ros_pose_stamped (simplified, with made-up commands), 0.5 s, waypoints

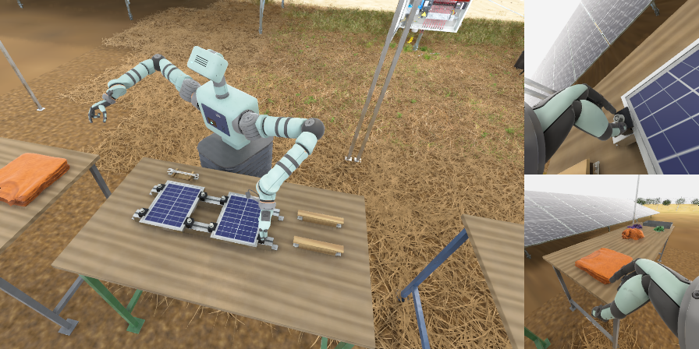R 517 -471 191, 49 50 -71, 71 -70 0, 35, tips 13 7 105, 13 71 105, 5 36 62. L 379 574 76, 4 3 -100, -75 -66 -5, 13, tips 14 -22 104, 12 -57 105, 6 -38 57. Base. Camera 821 941 966, -54 -47 -70, -67 74 3
right_pose: {position: {x: 0.5168, y: -0.4708, z: 0.1906}, orientation: {x: -0.854, y: -0.358, z: -0.348, w: 0.149}}
right_gripper: {position: 0.0346}
right_thumb: {thumb_x: 0.0131, thumb_y: 0.0066, thumb_z: 0.1046}
right_index: {index_x: 0.0132, index_y: 0.0712, index_z: 0.1055}
right_middle: {middle_x: 0.0054, middle_y: 0.0364, middle_z: 0.0619}
left_pose: {position: {x: 0.3791, y: 0.5740, z: 0.0761}, orientation: {x: -0.911, y: 0.412, z: -0.012, w: 0.024}}
left_gripper: {position: 0.0129}
left_thumb: {thumb_x: 0.0145, thumb_y: -0.0217, thumb_z: 0.1039}
left_index: {index_x: 0.0124, index_y: -0.0568, index_z: 0.1051}
left_middle: {middle_x: 0.0057, middle_y: -0.0377, middle_z: 0.0570}
base: {forward: 0.0000, left: 0.0000, turn_left: 0.000}

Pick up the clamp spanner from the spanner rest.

right_pose: {position: {x: 0.5169, y: -0.4709, z: 0.1909}, orientation: {x: -0.855, y: -0.357, z: -0.346, w: 0.147}}
right_gripper: {position: 0.0348}
right_index: {index_x: 0.0132, index_y: 0.0716, index_z: 0.1055}
right_middle: {middle_x: 0.0054, middle_y: 0.0367, middle_z: 0.0620}
left_pose: {position: {x: 0.3791, y: 0.5738, z: 0.0782}, orientation: {x: -0.911, y: 0.412, z: -0.012, w: 0.024}}
left_gripper: {position: 0.0132}
left_thumb: {thumb_x: 0.0126, thumb_y: -0.0222, thumb_z: 0.1041}
left_index: {index_x: 0.0121, index_y: -0.0570, index_z: 0.1050}
left_middle: {middle_x: 0.0057, middle_y: -0.0371, middle_z: 0.0607}
base: {forward: 0.0005, left: -0.0007, turn_left: -0.001}
